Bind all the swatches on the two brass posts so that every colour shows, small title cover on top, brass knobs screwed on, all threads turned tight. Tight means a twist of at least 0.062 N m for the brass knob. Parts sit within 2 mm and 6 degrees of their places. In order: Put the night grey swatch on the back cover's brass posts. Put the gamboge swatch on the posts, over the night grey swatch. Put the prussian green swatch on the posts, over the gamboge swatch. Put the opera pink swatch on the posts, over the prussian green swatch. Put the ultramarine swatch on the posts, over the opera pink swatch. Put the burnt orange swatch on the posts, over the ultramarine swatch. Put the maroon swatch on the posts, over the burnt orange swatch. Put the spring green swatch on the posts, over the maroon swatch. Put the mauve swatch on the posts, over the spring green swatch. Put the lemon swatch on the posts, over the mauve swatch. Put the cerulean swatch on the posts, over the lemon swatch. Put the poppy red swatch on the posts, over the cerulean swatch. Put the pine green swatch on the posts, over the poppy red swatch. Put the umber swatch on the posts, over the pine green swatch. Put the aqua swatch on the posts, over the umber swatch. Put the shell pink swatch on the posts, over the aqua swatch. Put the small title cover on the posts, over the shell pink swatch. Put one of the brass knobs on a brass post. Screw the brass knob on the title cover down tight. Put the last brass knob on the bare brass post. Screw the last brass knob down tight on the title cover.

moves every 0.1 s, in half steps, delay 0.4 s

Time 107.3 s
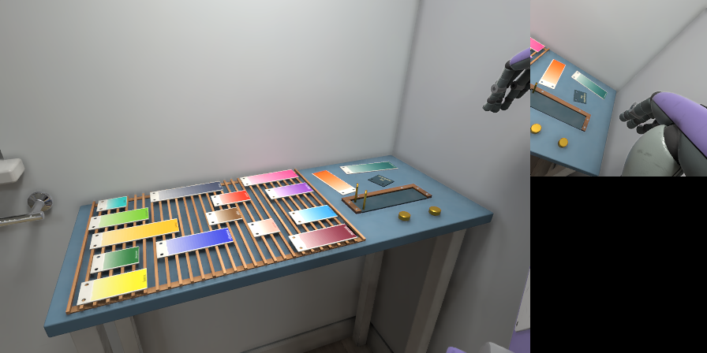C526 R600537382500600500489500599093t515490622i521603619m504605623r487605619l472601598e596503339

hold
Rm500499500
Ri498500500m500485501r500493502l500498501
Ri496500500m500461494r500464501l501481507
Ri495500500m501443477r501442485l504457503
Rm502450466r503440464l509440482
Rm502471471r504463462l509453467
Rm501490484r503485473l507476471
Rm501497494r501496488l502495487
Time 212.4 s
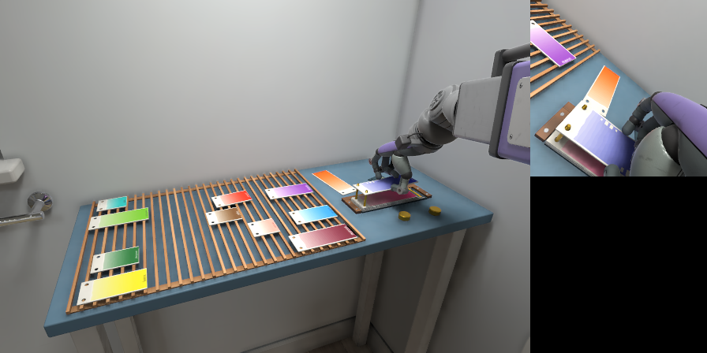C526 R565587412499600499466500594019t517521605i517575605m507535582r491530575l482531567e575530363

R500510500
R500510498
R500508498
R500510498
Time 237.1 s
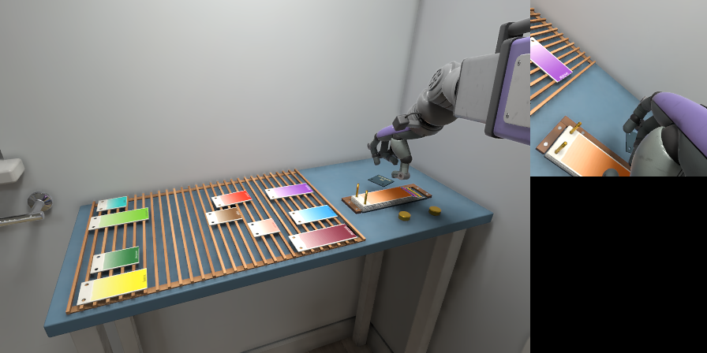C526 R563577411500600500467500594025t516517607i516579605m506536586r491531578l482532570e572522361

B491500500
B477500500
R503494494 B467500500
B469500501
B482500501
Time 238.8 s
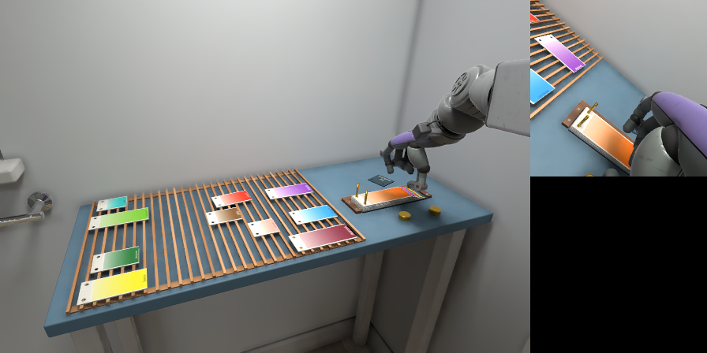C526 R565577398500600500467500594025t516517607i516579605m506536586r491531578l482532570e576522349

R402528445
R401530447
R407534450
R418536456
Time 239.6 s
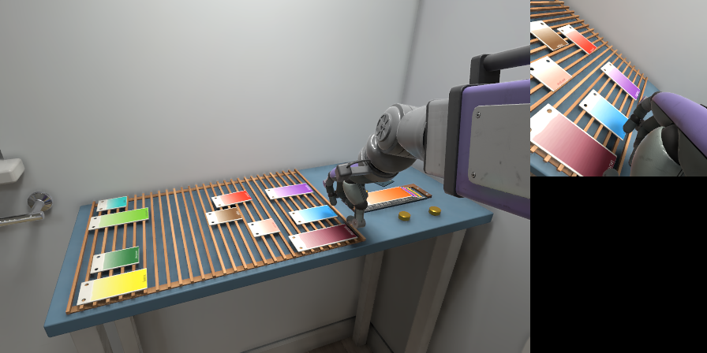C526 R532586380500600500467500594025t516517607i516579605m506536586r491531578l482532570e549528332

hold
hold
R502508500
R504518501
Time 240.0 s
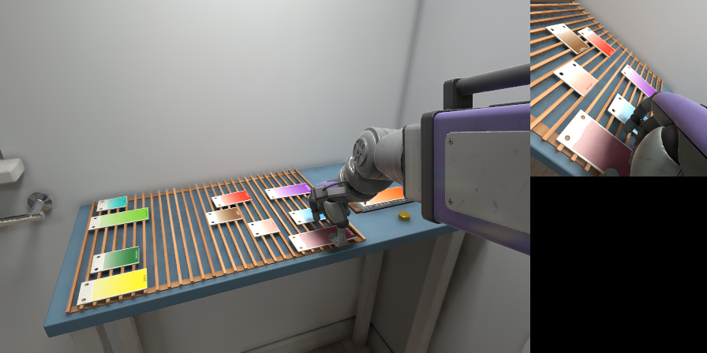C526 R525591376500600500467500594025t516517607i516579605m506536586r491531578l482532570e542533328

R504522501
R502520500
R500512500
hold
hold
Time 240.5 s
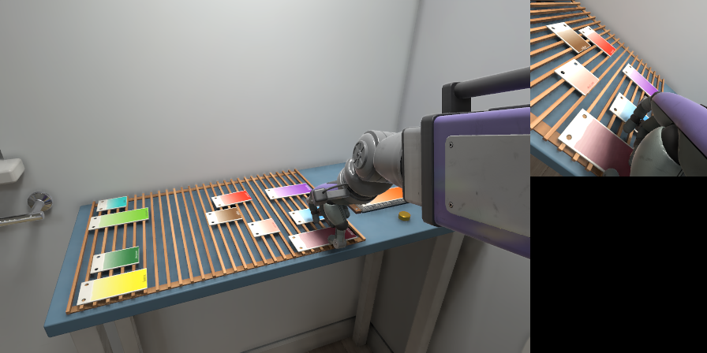C526 R525593377500600500467500594025t516517607i516579605m506536586r491531578l482532570e542534328

Rt501502499i500498500
Rt501504498i500495500
Rt501504498
Rt501504499i501495500
Rt500501500i500499500
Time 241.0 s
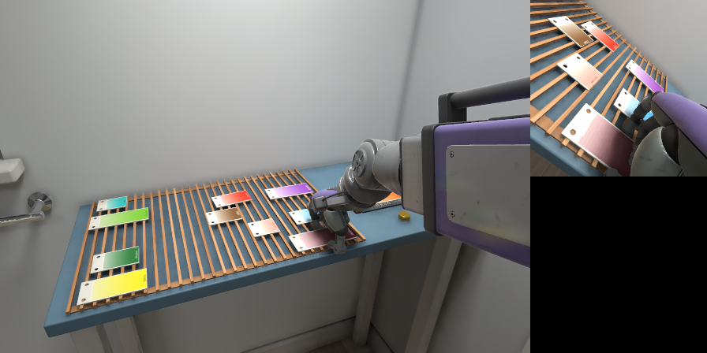C526 R525596377500600500467500594025t516518606i516579605m506536586r491531578l482532570e542536329

Rm500499498r500499498l501500499
Rm500499497r500499497l501500498
Rt500502500i500498500m500499497r500499496l501500498
Rm500499498l501500498
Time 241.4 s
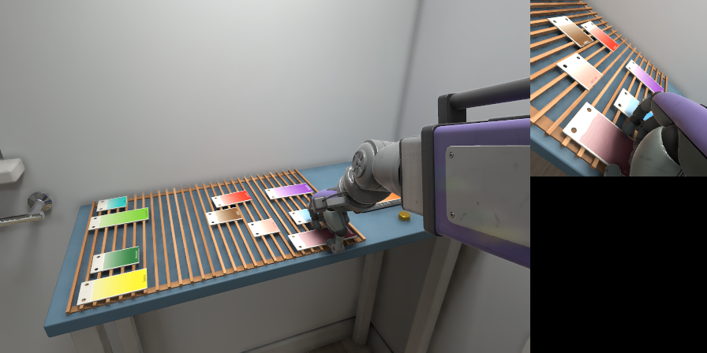C526 R525596377500600500467500594020t517521605i517576605m506536586r491531578l482532570e543537329

hold
Rt500502499m500500499r500500498
hold
hold
R502498500
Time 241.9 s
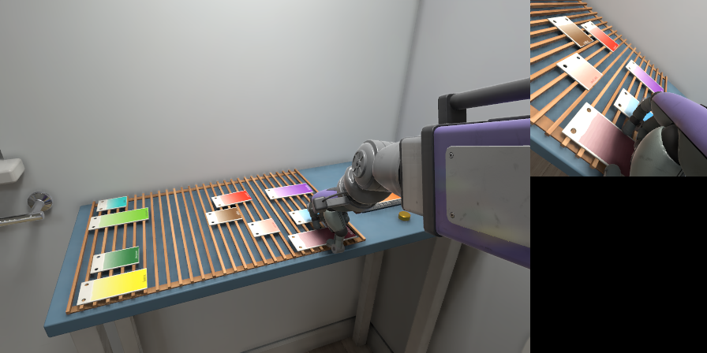C526 R525596377500600500467500594019t517521605i517575605m506535583r491530575l482532567e543537329

R502488500
R502474500
R511452508
R527432521
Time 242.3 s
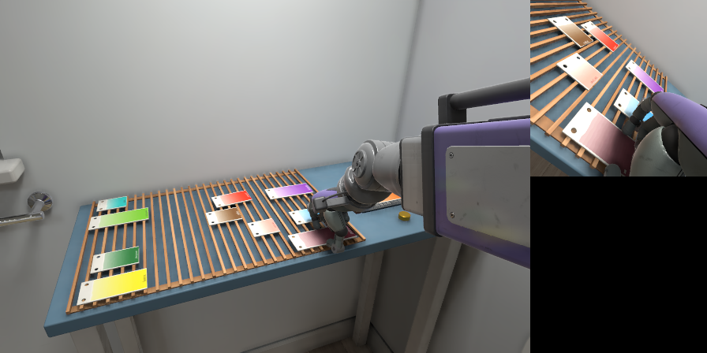C526 R525596377500600500467500594019t517521605i517576605m506535582r491531574l482532567e543537329

R548428539
R569440558
R583460571
R590478578
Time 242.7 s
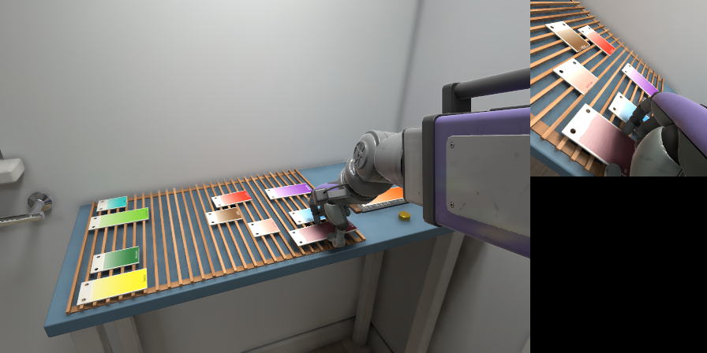C526 R527590378500600500467500594019t517521605i516576606m506535582r491531574l482532567e544530330

R592488578
R592496578
R589498576
R585500573
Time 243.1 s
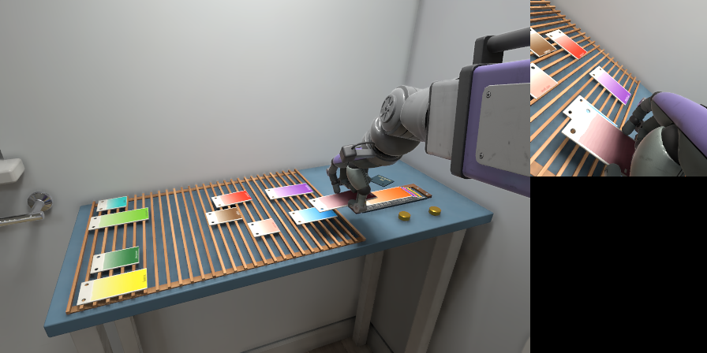C526 R540579389500600500467500594019t517521605i516576606m506535582r491531574l482532567e556523342

R571502559
R550508541
R529508523
hold
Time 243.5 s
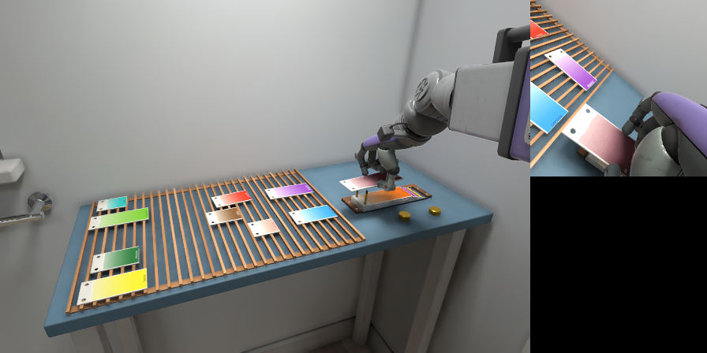C526 R557578405500600500467500594019t517521605i516576606m506535582r491531574l482532567e570523357

R504500501
hold
hold
R494504497
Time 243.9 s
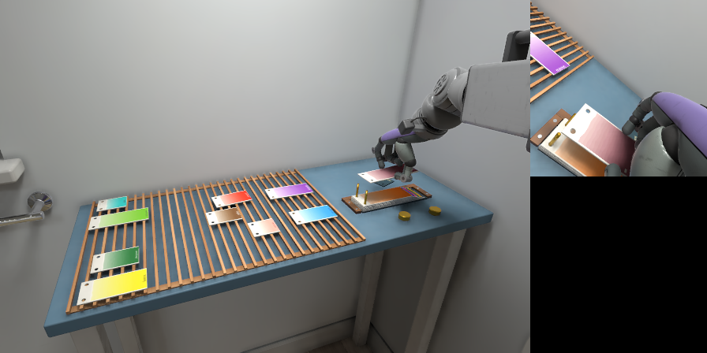C526 R566580412500600500467500594019t517521605i516576606m506535582r491531574l482532567e576525363

R489510494
R485512491
R485512491
R491510494
R496510497
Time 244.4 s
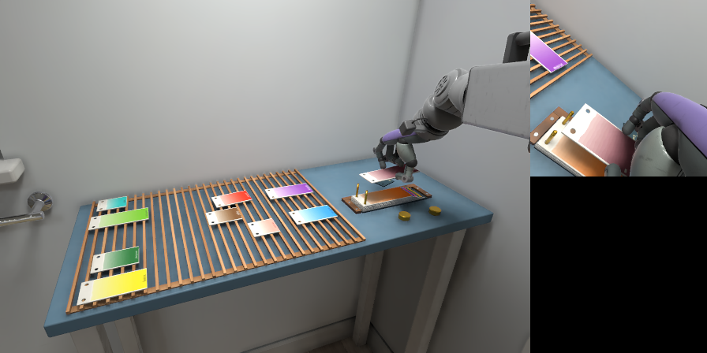C526 R566580412500600500467500594019t517521605i516576606m506535582r491531574l482532567e576525363

R500508498
R500508498
R500510498
R500510498
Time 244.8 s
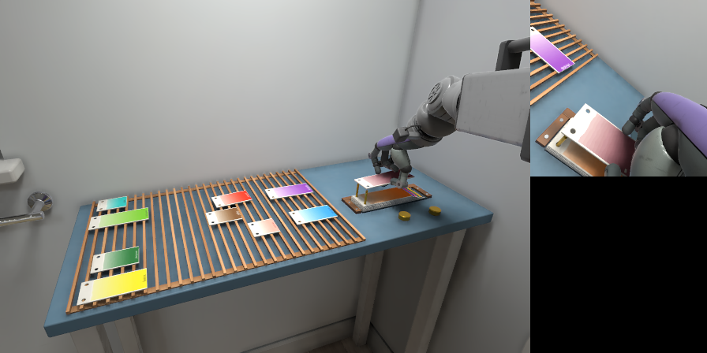C526 R564583411500600500467500594019t517521605i516576606m506535582r491531574l482532567e574528362

R500506500
hold
hold
R500498498
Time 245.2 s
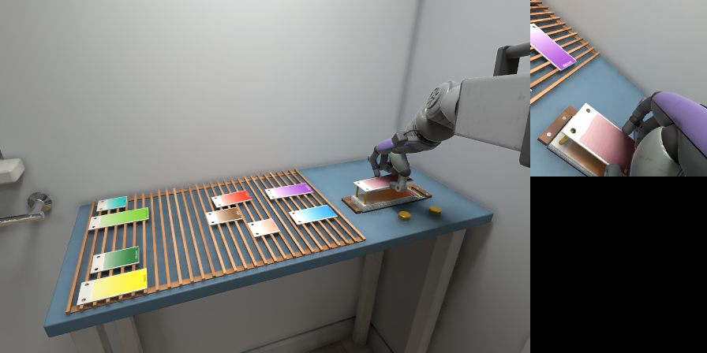C526 R564585411500600500467500594019t517521605i516576606m506535582r491531574l482532567e574529362

hold
R500500498
R500502498
R500504498
R500508498
R500510498
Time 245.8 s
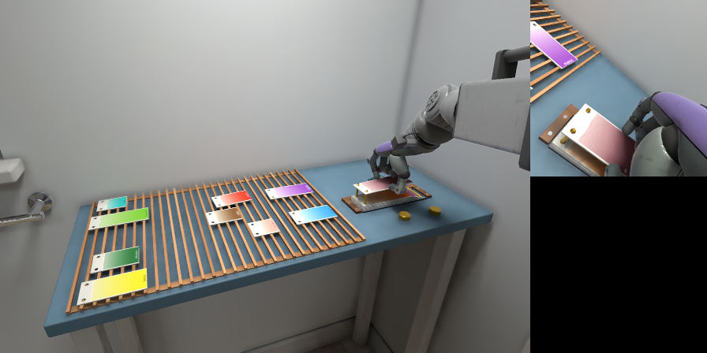C526 R564586411500600500467500594019t517521605i516576606m506535582r491531574l482532567e574530362

R502510498
R502508498
R500510498
R500510500
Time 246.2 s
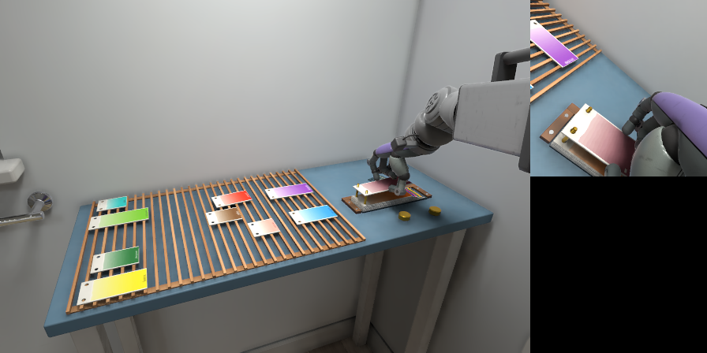C526 R564587411500600500467500594019t517521605i516576606m506535582r491531574l482532567e574531362

R500510500
R500510500
R500510498
R500508498
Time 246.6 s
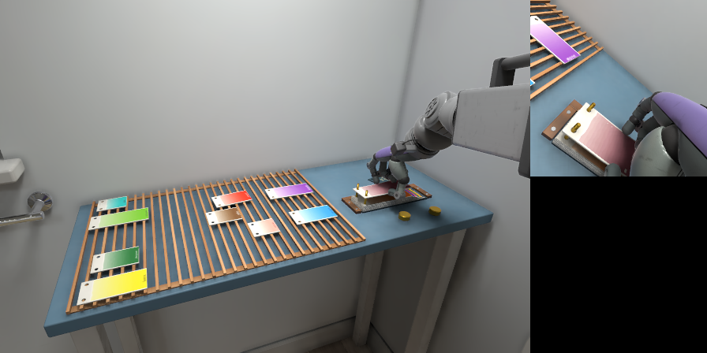C526 R564590411500600500467500594019t517521605i516576606m506535582r491531574l482532567e574533362

R500508498
R500506498
hold
hold
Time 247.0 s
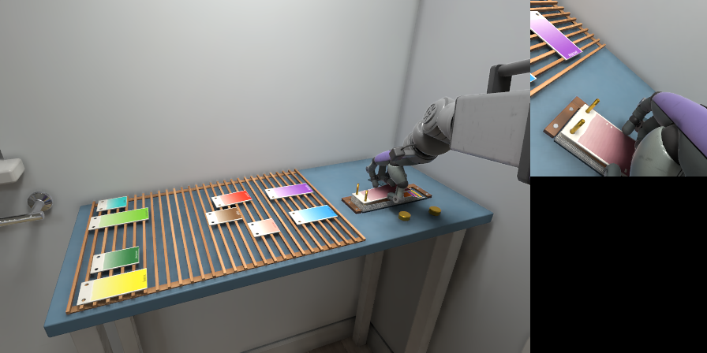C526 R564592411500600500467500594019t517521605i516576606m506535582r491531574l482532567e574535362

hold
Rt500501500i500499500
Rt499500500i500499500r500500501
Rt500499500i500501500r500500501
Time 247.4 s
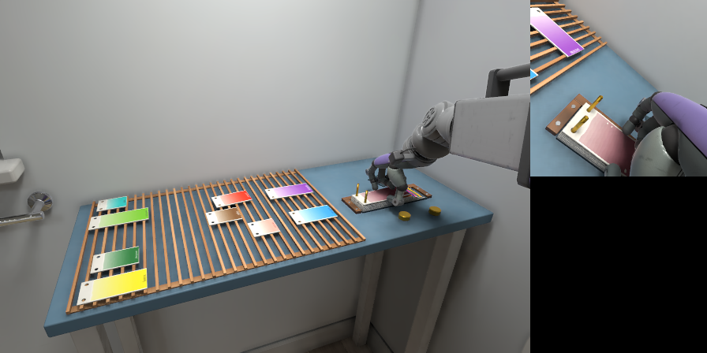C526 R564593411500600500467500594019t517521605i516576606m506535582r491531574l482532567e574536362

Rr500500499
Rt500499501i500502500r500500499
Rt500496502i500503501m500501502r500500501l500500502
Ri500502500m500501503r500500502l500501502
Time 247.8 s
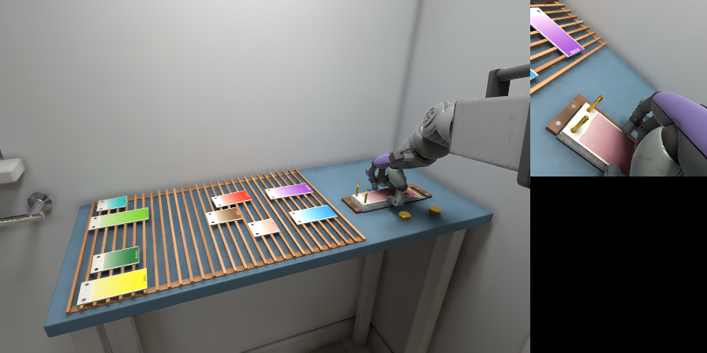C526 R564593411500600500467500594019t516521605i516576606m506535582r491530575l482532567e574536362

Rm500501503r500501502l500501502
Rm500501502l500501502
Ri500500499m500500502
Rm500500501
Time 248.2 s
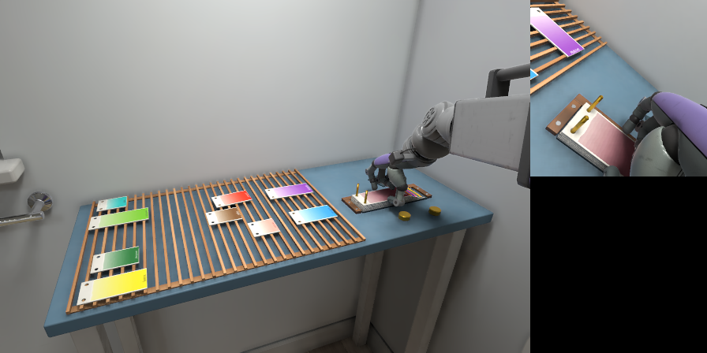C526 R564593411500600500467500594024t516518607i516579606m506536584r491531576l482532568e574536362

Rl500500501
hold
R500496500
R498482500
R488466498
R461452493
R427450490
R397464485
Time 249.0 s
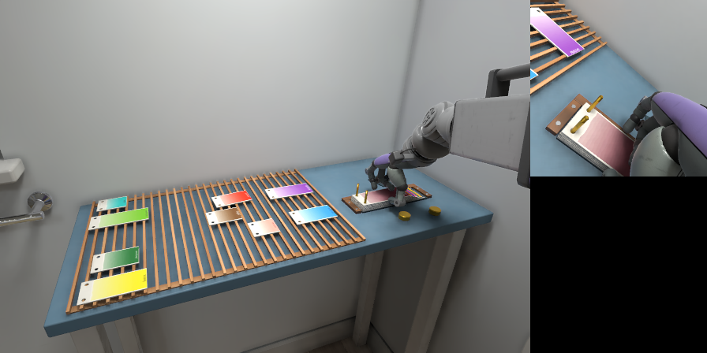C526 R564593411500600500467500594025t516517607i516579605m506536587r492532578l482532570e574535362

R383482484
R377494483
R375498483
R375500483
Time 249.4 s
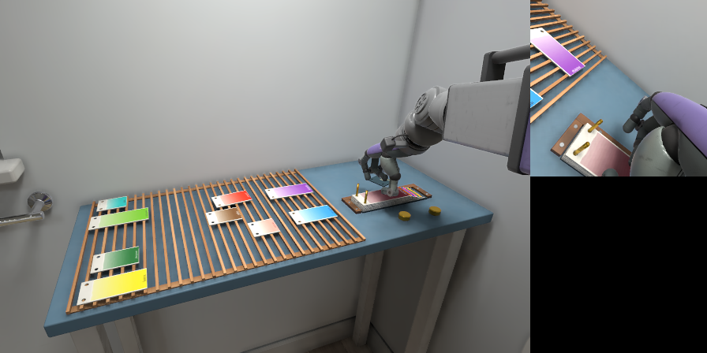C526 R554584410500600500467500594025t516517607i516579605m506536587r492532578l482532570e563528360

R375500483
R377498483
R375498483
R375498483
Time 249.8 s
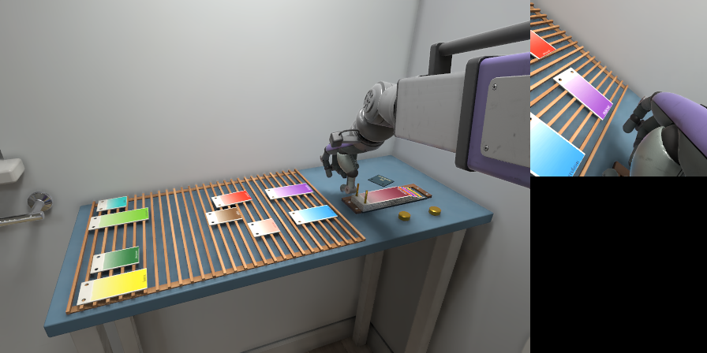C526 R533583407500600500467500594025t516517607i516579605m506536587r492532578l482532570e548527358

R375498483
R375498483
R375498483
R375498483
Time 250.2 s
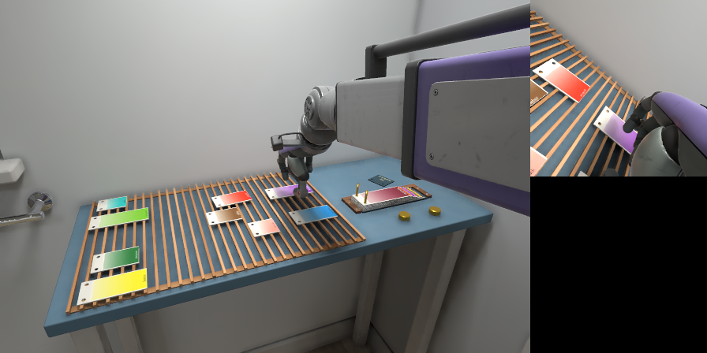C526 R508583404500600500467500594025t516517607i516579605m506536587r492532578l482532570e527527355

R377498483
R377498483
R377498483
R375498483
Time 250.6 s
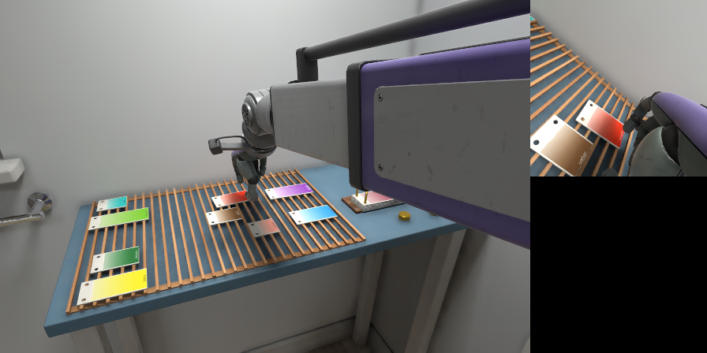C526 R481583401501600500467500594025t516517607i516579605m506536587r492532578l482532570e501528353

R377498483
R377496483
R379500484
R385512485
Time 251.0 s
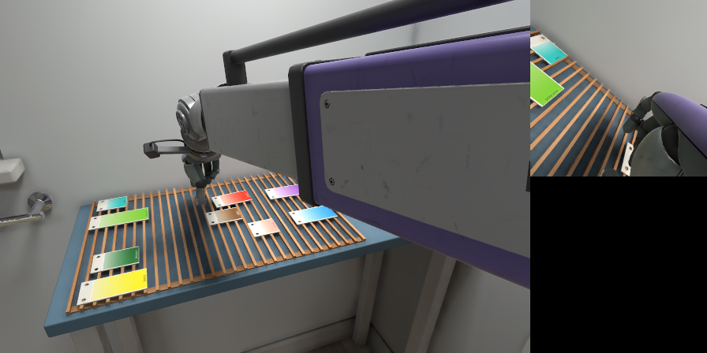C526 R456584397501600500467500594025t516517607i516579605m506536587r492532578l482532570e480528352

R401526487
R437536491
R468538495
R492524497
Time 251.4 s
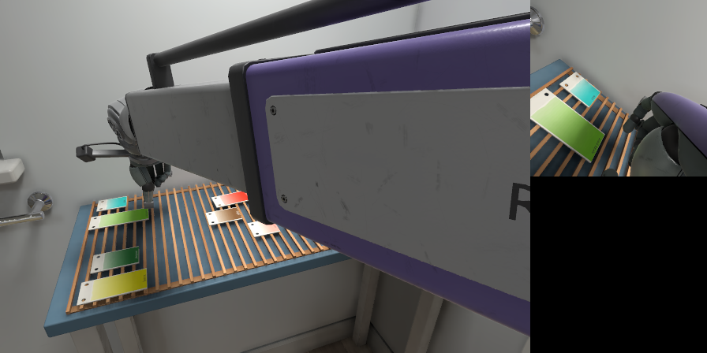C526 R432584394501600500467500594025t516517607i516579605m506536587r492532578l482532570e458529351

hold
hold
hold
hold
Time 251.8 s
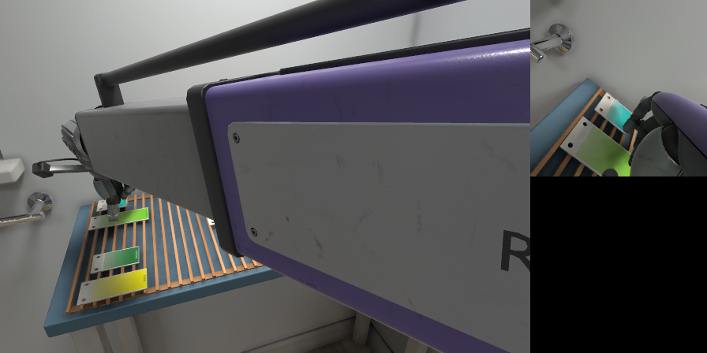C526 R420590393500600500467500594025t516517607i516579605m506536587r492532578l482532570e450534350

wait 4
R502506500
R502514500
R502520500
R502518500
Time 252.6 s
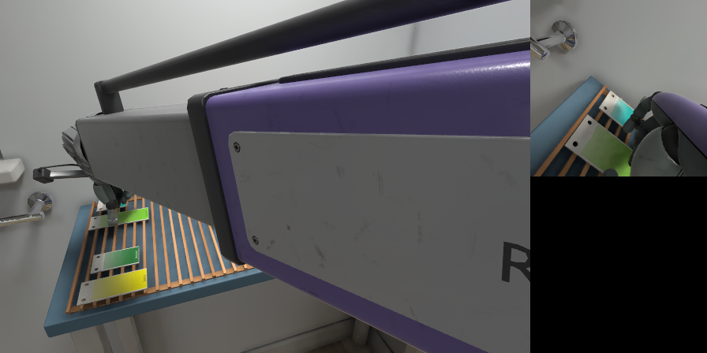C526 R420592393500600500467500594025t516517607i516579605m506536587r492532578l482532570e450536350

hold
R502502498
hold
hold
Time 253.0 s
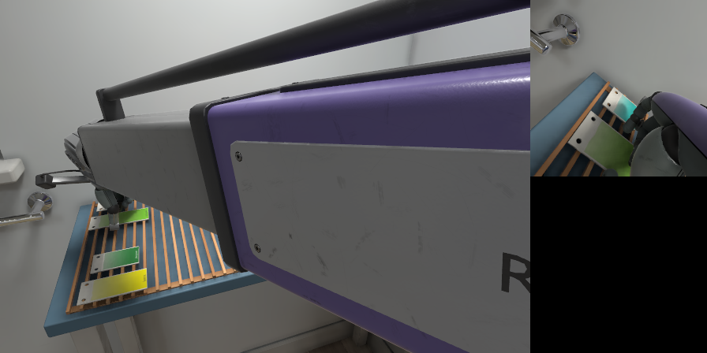C526 R420595393500600500467500594025t516517607i516579605m506536587r492532578l482532570e450539350

Rt500503499i500497500
Rt500504498i500495500
R502500500t500504498
Rt501504498i501495500
Rt500501500i500499500m500500499l501500500
Rm500499498r500499498l501500499
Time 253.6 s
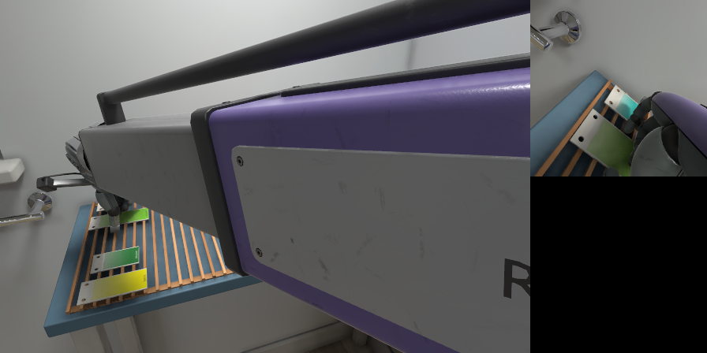C526 R420596393500600500467500594021t516520606i516577605m506536587r492532578l482532570e450539350

Rm500499497r500499497l501500498
Rt500502500i500498500m500499497r500499497
Rr500499497
Rl501500499
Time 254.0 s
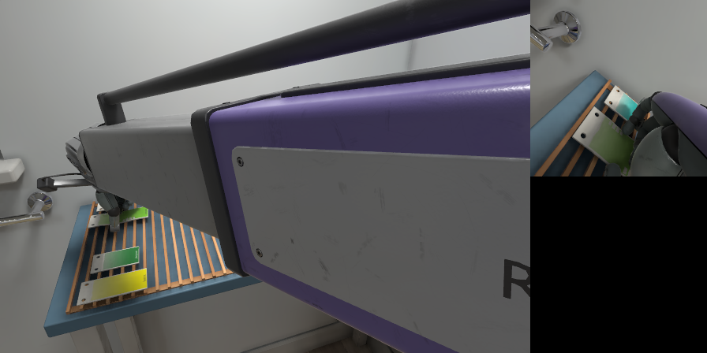C526 R420596393500600500467500594019t517521605i517575605m506536586r492532578l482532570e450539350

hold
hold
R502498498
R502494498
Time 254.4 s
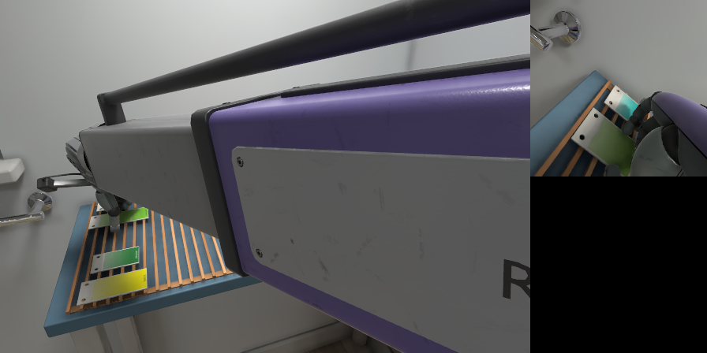C526 R420596393500600500467500594019t517521605i517575605m506535583r492530575l482532567e450539350

R504478499
R510460500
R532438503
R558426508
R589434511
R607450512
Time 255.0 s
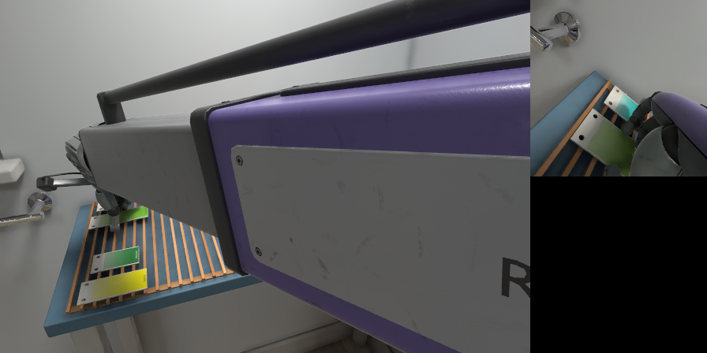C526 R420594393500600500467500594019t517521605i517575605m506535583r492530574l482532566e450536350

R621470514
R627482515
R627492515
R627496515
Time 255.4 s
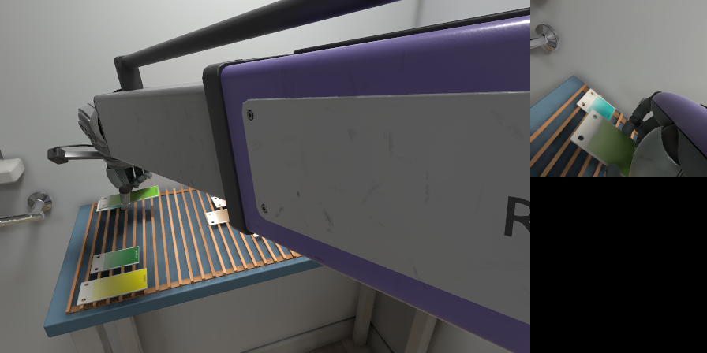C526 R430583394500600500467500594019t517521605i517575605m506535583r492530574l482532566e459528351

R627498515
R629498516
R627498515
R628498513
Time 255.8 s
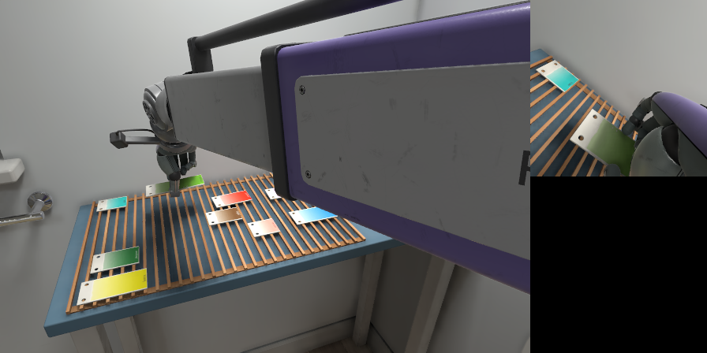C526 R456579398500600500467500594019t517521605i517575605m506535583r492530574l482532566e486524352

R628498513
R625498515
R627498515
R627498515
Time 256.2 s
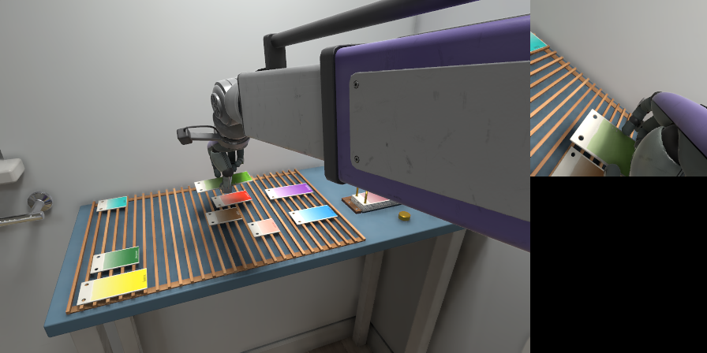C526 R478579401500600500467500594019t517521605i517575605m506535583r492530574l482532566e502524353

R625498515
R625498515
R627498515
R628498513
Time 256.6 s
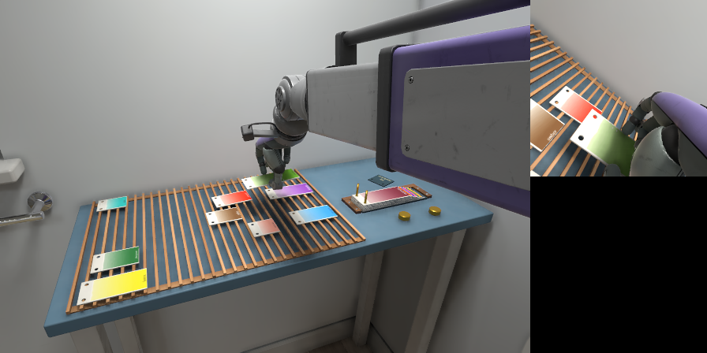C526 R506579404500600500467500594019t517521605i517575605m506535583r492530574l482532566e528524356

R627500515
R625500515
R619498514
R611498513
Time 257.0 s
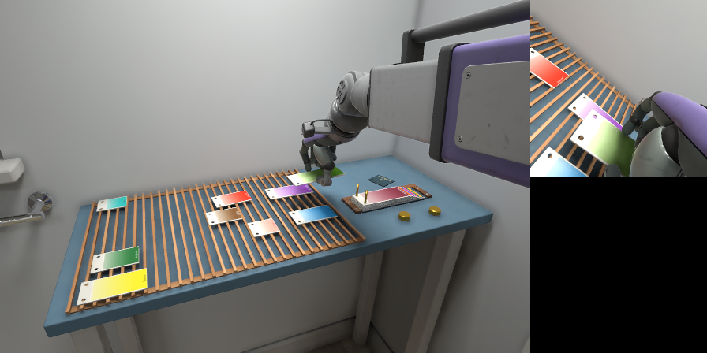C526 R530578407499600500467500594019t517521605i517575605m506535583r492530574l482532566e549523358

R585504510
R556510505
R528508501
hold
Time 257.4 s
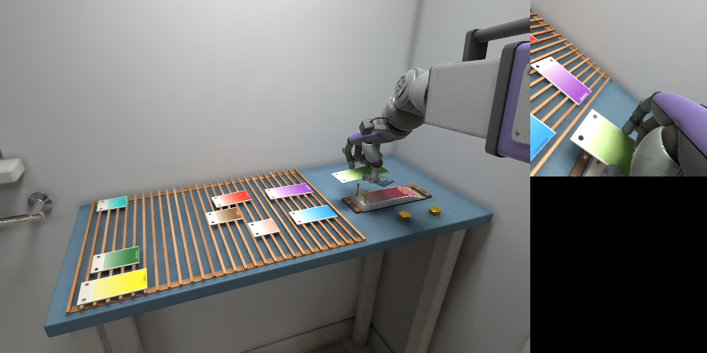C526 R554579410499600500467500594019t517521605i517575605m506535583r492530574l482532566e568524361

hold
hold
R500498500
hold
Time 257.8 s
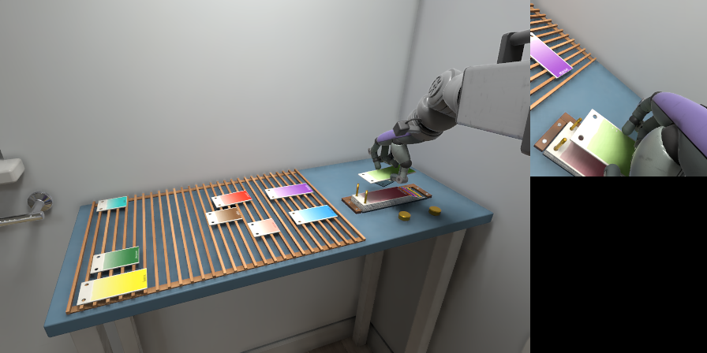C526 R564580411500600500467500594019t517521605i517575605m506535583r492530574l482532566e574525362

R498500500
hold
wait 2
R494502497
R491508494
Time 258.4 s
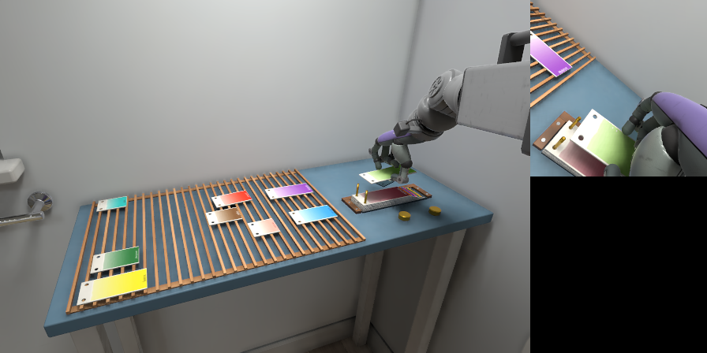C526 R564580411500600500467500594019t517521605i517575605m506535583r492530574l482532566e574525362

R487512492500498502500
R487512492
R491512494
R496510497
R500508500
